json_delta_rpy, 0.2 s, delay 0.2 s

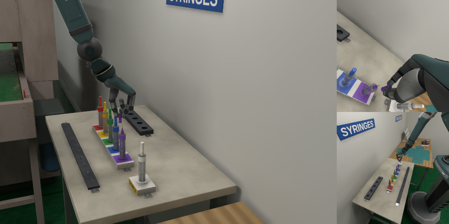R 473 -231 190, -10 3 -99, 87 -48 -10, 1, tips 15 34 124, 16 56 125, 6 44 70. Base. Camera -145 -1120 597, 64 69 -34, 74 -67 3

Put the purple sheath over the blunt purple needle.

{"arm": {"grip": 0.00}}
